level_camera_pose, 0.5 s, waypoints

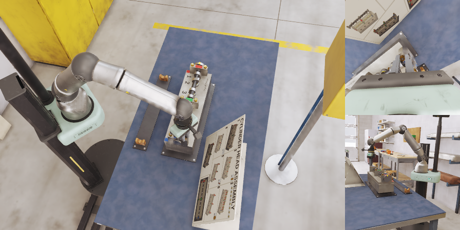R -33 1166 576, 0 100 0, -74 0 -67, 12. Base. Camera 1347, -6 86 51, 100 7 0
R492791394500600500426500433012 B500500500

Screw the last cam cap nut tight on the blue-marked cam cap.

R492791394500600500402500481000
